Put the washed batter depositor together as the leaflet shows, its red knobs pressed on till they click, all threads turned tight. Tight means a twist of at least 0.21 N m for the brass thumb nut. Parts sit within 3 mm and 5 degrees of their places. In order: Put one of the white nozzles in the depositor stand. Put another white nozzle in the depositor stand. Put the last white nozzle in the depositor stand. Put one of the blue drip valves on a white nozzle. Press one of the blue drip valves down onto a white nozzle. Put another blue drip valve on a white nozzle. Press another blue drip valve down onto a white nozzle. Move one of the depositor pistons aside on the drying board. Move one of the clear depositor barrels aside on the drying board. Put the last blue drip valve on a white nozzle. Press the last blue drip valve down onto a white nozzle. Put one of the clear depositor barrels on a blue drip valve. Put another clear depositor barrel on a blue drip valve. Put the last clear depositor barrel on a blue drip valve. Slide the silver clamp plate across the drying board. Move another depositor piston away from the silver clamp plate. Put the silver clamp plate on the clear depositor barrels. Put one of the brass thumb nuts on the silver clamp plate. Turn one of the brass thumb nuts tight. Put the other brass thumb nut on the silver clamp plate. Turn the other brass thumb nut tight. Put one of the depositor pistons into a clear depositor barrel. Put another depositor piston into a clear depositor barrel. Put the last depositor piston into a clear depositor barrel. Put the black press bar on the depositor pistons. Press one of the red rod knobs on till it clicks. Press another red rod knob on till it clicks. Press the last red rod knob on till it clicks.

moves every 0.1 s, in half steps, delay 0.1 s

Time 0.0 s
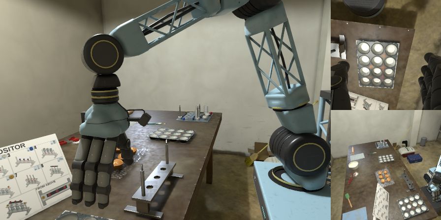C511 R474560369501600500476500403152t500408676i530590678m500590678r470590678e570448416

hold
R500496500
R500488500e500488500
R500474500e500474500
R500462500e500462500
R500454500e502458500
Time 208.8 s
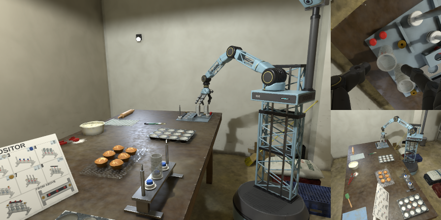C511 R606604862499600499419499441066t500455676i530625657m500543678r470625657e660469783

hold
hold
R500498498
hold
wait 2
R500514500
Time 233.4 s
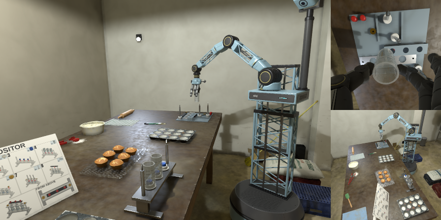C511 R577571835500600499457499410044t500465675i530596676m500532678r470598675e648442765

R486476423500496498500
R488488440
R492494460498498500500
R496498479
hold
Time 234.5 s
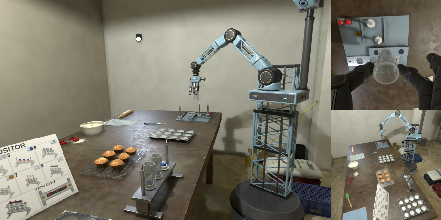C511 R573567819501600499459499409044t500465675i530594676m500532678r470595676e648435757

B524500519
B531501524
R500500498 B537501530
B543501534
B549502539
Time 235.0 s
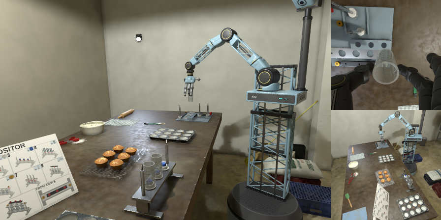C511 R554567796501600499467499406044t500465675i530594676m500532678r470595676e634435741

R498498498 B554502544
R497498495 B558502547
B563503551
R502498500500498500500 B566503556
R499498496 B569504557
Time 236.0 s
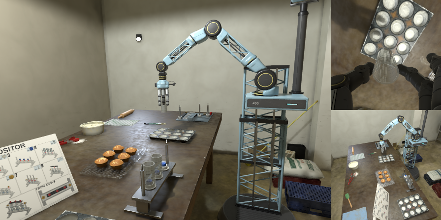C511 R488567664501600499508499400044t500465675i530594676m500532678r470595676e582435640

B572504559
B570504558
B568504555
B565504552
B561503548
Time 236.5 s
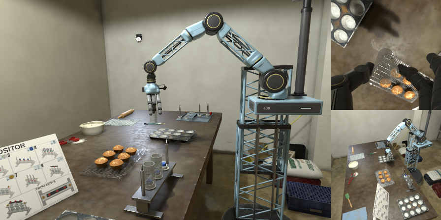C511 R477567594502600499528499404044t500465675i530594676m500532678r470595676e575435595

B556503545
B551503541
B545502537
B539502531
B533502526
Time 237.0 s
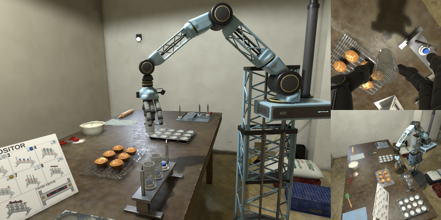C511 R479567534502600500543499410044t500465675i530594676m500532678r470595676e575435551

R501500504 B527501520
B520501513
R499498506 B513501509
R499498504 B506501505
hold
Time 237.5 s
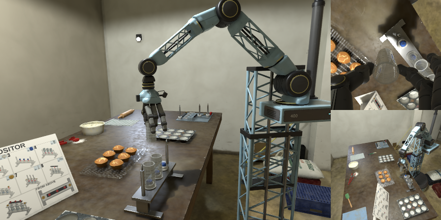C511 R483567508501600500550499413044t500465675i530594676m500532678r470595676e577435531

hold
hold
hold
hold
hold
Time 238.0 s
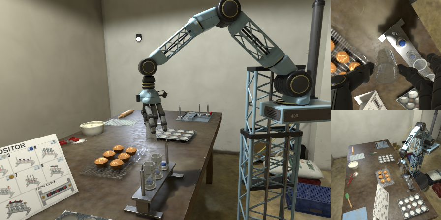C511 R483567507502600500550499413044t500465675i530594676m500532678r470595676e577435531

hold
R510510492 B500500500
R520522482
R531534472500498500500
R538544467
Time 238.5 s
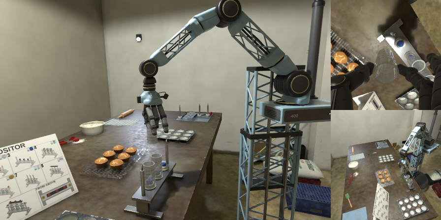C511 R485569505501600500550499413044t500465675i530594676m500532678r470595676e577435530

R543552462500498500500
R546554459500498500500
R540552466500498500500
R528548475500498500500
R515538489
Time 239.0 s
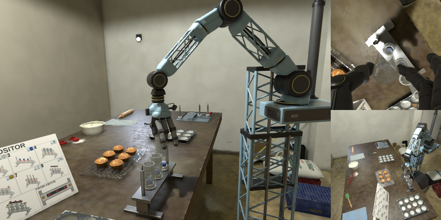C511 R496583496502600500552499414044t500465675i530594676m500532678r470595676e577436524

R505528495
R502516498
hold
hold
hold
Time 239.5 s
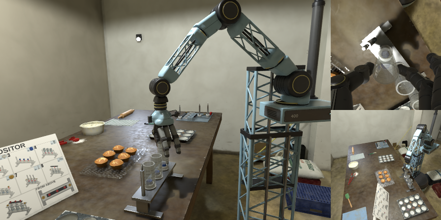C511 R498589494502600500552499415044t500465675i530594676m500532678r470595676e575439523

hold
R502512500
R502526500
R500530500
R500522500
R502518500
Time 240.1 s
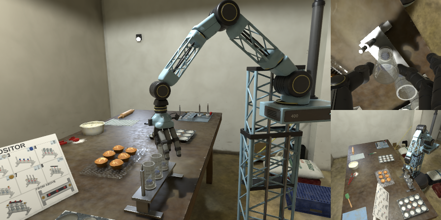C511 R498593494502600500552499415044t500465675i530594676m500532678r470595676e573441522

R502514500
R500510500
hold
hold
hold
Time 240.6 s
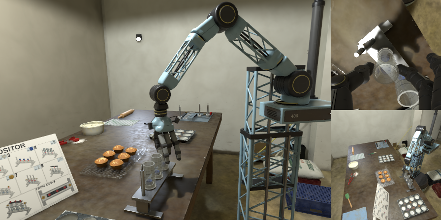C511 R498597494502600500552499415044t500465675i530594676m500532678r470595676e571443522

Rt500518495m500473491
R498498502t500506499m500491498
Rt500499500m500500501
Rm500501500
Rt500499500
R500496500m500500499
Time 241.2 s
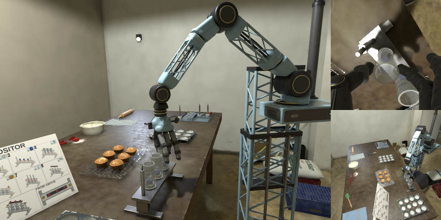C511 R498597494502600500552499415048t500463676i530594676m500534678r470595676e571443522

R502480500t500497500m500502500
R502460500t500493500i500510495m500507500r500510495
R502442502500504500500t500489500i500519489m500510500r500517491
R499438504498510500500t500488500i500520488m500511500r500521487
R494446509496520499500t500488500i500519488m500511500r500518487
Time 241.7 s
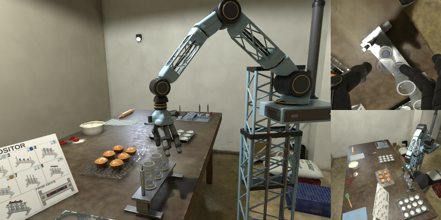C511 R498587495501600500550499414064t500456676i530607670m500542678r470608670e575439523

R488458516497530497500t500488500i500513491m500511500r500512490
R485472521497538497500t500488500i500508494m500512500r500507494
R483486523496544499500t500488500m500512500r500504496
R482494525494546499500t500488500i500501499m500512500
R482496525494546499500t500488500i500501499m500511500
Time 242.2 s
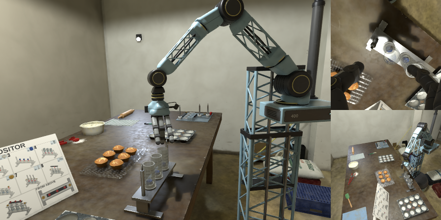C511 R494579499502600496520495402098t500438676i530624658m500560678r470623658e578435525

R482498525496546499500t500488500m500511500r500501499
R483502523496546501500t500487500i500502498m500511500
R485504523496544501500t500488500m500511500
R485506523496544501500t500488500m500511500
R483510523496544501500t500491501m500511500
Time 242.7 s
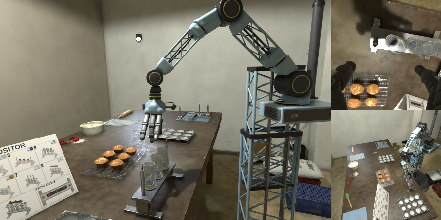C511 R490580506499600491477491403134t500420676i530623659m500578679r470624657e578435526

R486512519495542503500t500492500m500508500
R488512518495536503500
R490508516498528502500i500503497
R493508513498520502500
R495506505498514502500
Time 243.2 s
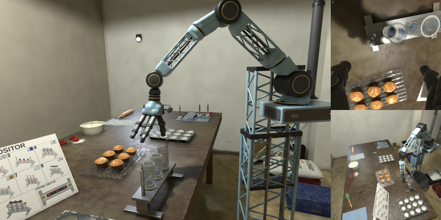C511 R486582510495599489447488416152t500411676i530623659m500588678r470624657e576437526

R497502503
hold
hold
hold
B499500499
B494500496
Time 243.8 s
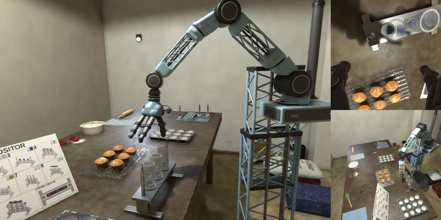C511 R485583511494599488443487419152t500411676i530622659m500588678r470624657e576437526

B487500492
B481500488
B474500485
B468500481
B462501478
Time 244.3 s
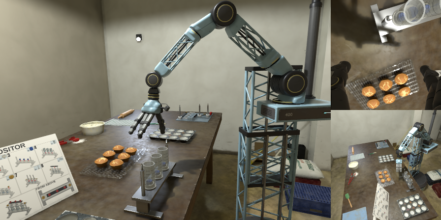C511 R483583528493599489440487421152t500411676i530622659m500588678r470624657e574437537

R501500504500502500500 B457501473
B451501470
B446501467
B441502463
R499498504 B437502460
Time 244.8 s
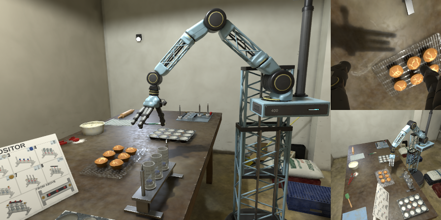C511 R479583574492599490431487429152t500411676i530622659m500588678r470624657e571437570

B434502458
B431503456
R502500500 B429503454
B427503455
B426503454
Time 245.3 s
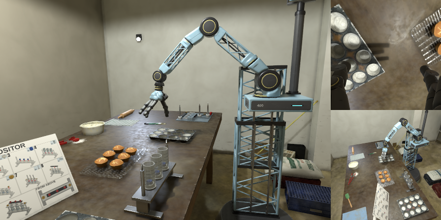C511 R483583640490599491420487441152t500411676i530622659m500588678r470624657e573437620

B426503453
B426504453
B426504453
B427503455
B430503458
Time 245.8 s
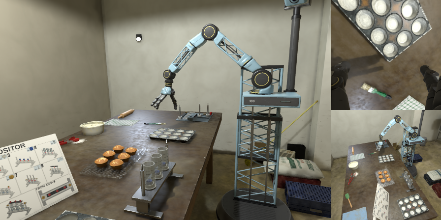C511 R500583711489599493411487456152t500411676i530622659m500588678r470624657e585437675

B433503458
B435503459
B438503462
B443502465
B448502469
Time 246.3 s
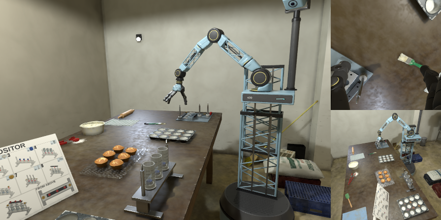C511 R525583769488599495405487470152t500411676i530622659m500588678r470624657e604437721

B453502471
B458502474
B464501479
R499498496 B470501483
R497500493 B477501486
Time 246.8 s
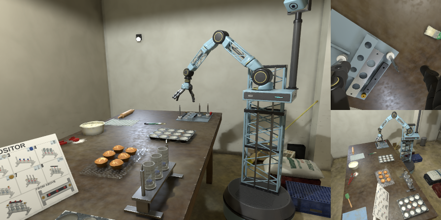C511 R546583805487599496403487480152t500411676i530622659m500588678r470624657e621437751

B483501491
B490501495
hold
hold
hold
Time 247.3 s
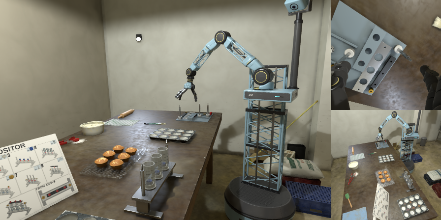C511 R551583812487599496403487482152t500411676i530622659m500588678r470624657e626437760

hold
hold
hold
hold
B500500500
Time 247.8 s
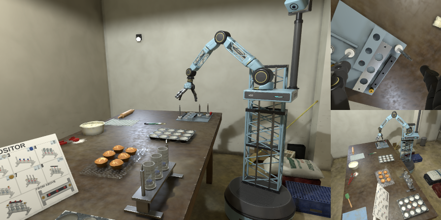C511 R551583813487599496402487482152t500411676i530622659m500588678r470624657e626437760

R501502504500506500500
R503506507500514502500
R504510511502522502500
R503512515502528502500
R503514517501536504500
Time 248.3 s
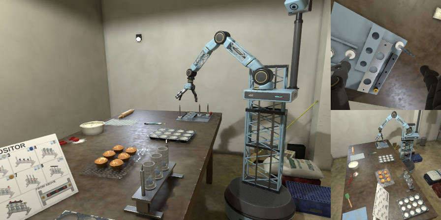C511 R552585815486599499401486494152t500411676i530622659m500588678r470624657e626437759

R506518522503540505500
R508518522503542505500
R506518522501544504500
R505518524501544504500
R505520524503544505500
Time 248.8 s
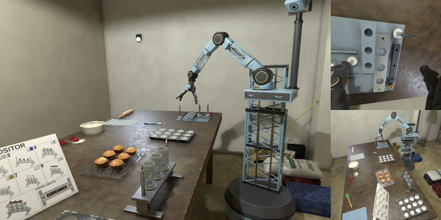C511 R553590822483598506408482536152t500411676i530622659m500588678r470624657e621440757

R504518521503544505500
R504518521503544505500
R505520524503544505500
R505520524503544503500
R504518521505544503500
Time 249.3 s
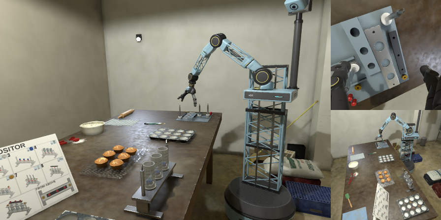C511 R554595828484597516432478569152t500411676i530622659m500588678r470624657e613444752

R502518519505544503500
R504518521505544503500
R503520523504544501500
R503520523506544501500
R501520523506544499500
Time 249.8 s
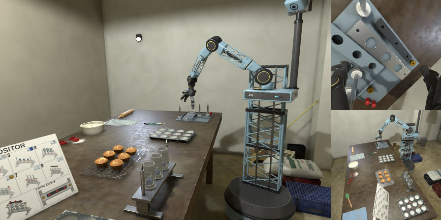C511 R555600834490597524462474589152t500411676i530622659m500588678r470624657e605451746

R504520521506544499500
R501518523506544499500
R503520523506544501500
R501520523506544501500
R504518521506542499500
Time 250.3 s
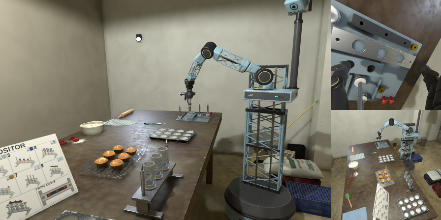C511 R556605840501595531502469595152t500411676i530622659m500588678r470624657e592465736

R504518521504538499500
R503520517504530501500
R503524515504522501500
R501528506502514500500
R500528500
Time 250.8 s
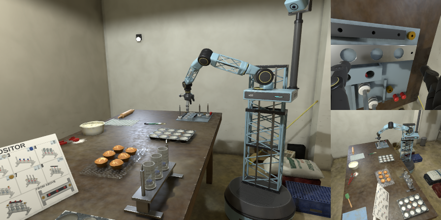C511 R557611845510594532529466589152t500411676i530622659m500588678r470624657e584479733

R502518500
R502506500
hold
hold
R500512500
R500524500
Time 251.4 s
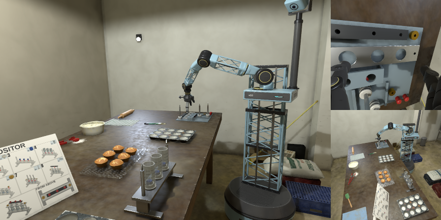C511 R557614845511594532530466589152t500411676i530622659m500588678r470624657e583483733

R502534500
R500536502
R500532502
R500524500
R500512498
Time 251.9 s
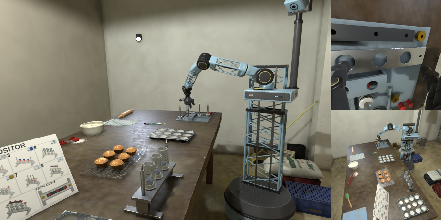C511 R557622846511594532530466589152t500411676i530622659m500588678r470624657e582488735

hold
hold
hold
R496500489
R492498478
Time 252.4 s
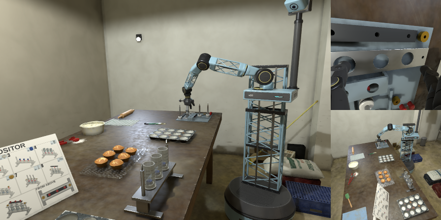C511 R557624845511594532530466589152t500411676i530622659m500588678r470624657e582489736

R489498467
R488498463
R484500452
R481500443t500498499
R479500436t500497499e488504442
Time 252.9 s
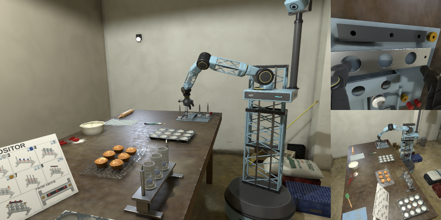C511 R553623834510594532530466589152t500413677i530622659m500588678r470624657e580487726

R481500437e490502441
R479502436e493500445
R478500438t500496498e495500448
R480500439500500498500e497498448
R480502439
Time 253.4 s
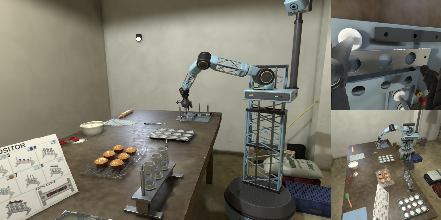C511 R548623819511594532530466589152t500411676i530622659m500588678r470624657e579487714

R480506441
R481510443t500497499
R483510447
R484504450
R484500452
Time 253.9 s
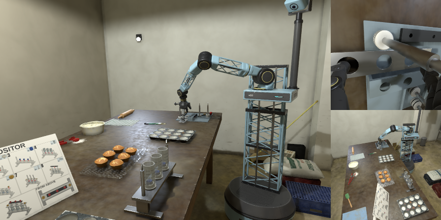C511 R543625804511594533530466589152t500409675i530622659m500588678r470624657e578487702

R484498452
R484500452t500499500
R484498452t500499500
R484498452t500500499
R485498454t500501500
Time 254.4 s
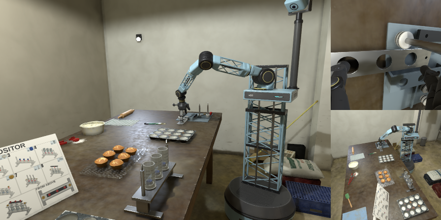C511 R539625791511594533530466589152t500409676i530622659m500588678r470624657e579487692

R490492471
R498480491
R502462509
R507450516
R506450518
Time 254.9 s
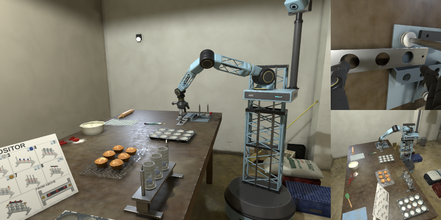C511 R537619787511594533530466589152t500410675i530622659m500588678r470624657e580485687

R505460513
R503478507
hold
R500500500
hold
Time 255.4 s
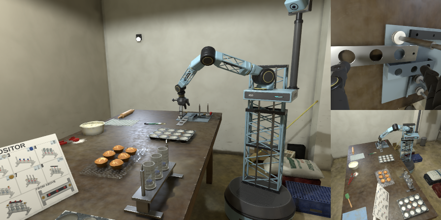C511 R538612789511594532530466589152t500410675i530622659m500588678r470624657e582479688

hold
hold
R500480500
R500460500
R500440500500498500500
R502434498500496500500
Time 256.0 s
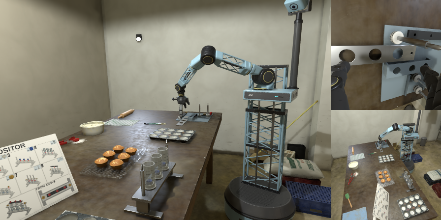C511 R538608789511594532530466589152t500410675i530622659m500588678r470624657e583477688

R500434498500490500500e522454490
R501442496498484500500e524454495
R499454494496476499500
R500468492496470499500
R500486492496464499500
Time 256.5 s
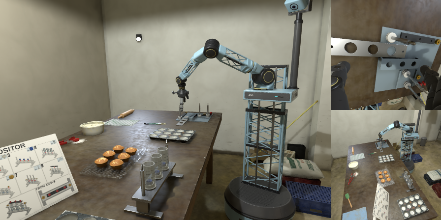C511 R538593788507594532519467593152t500410675i530622659m500588678r470624657e589464687

R498498491496458499500
R498504491496456499500
R498504491496456501500
R500506490494456501500
R498506489494456499500
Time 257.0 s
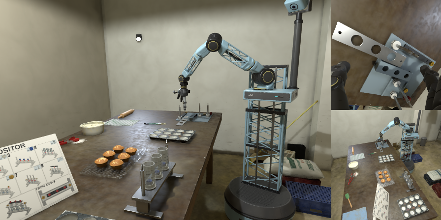C511 R537592786496595529482470594152t500410675i530622659m500588678r470624657e596452695

R498506491494456499500
R498506491494456499500
R498506491496456499500
R498508489496456499500
R498508489495456497500
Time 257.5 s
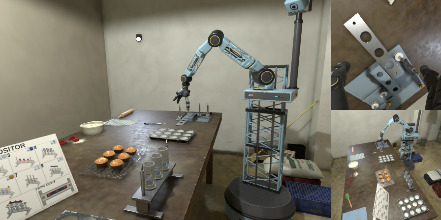C511 R536594783486597521445475579152t500410675i530622659m500588678r470624657e602443711

R498508491495456497500
R497508493495456497500
R498510491497456497500
R496510491497456497500
R496512491497456495500
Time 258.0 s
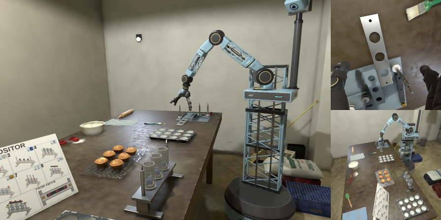C511 R535596780483598511416479551152t500410675i530622659m500588678r470624657e607440726

R498512491497458495500
R498512491497458495500
R496510491497456495500
R496512491499456496500
R496514489499456496500
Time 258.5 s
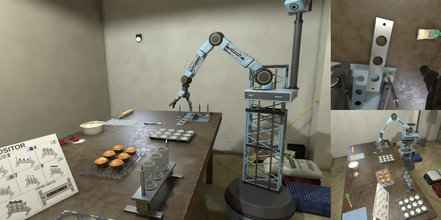C511 R534599778484599502402484513152t500410675i530622659m500588678r470624657e609442737

R496512489499456496500
R496512489499456496500
R498514489501456494500
R496514491501456494500
R494514489501456496500
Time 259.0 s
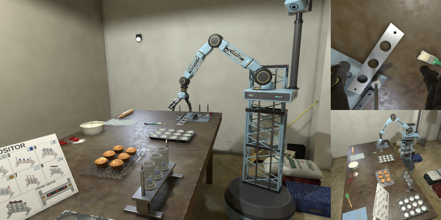C511 R533603775489599497405489472152t500410675i530622659m500588678r470624657e608446744

R496516491501456496500
R496516489503456497500
R496516489503458497500
R495516487503458497500
R496516489503456497500
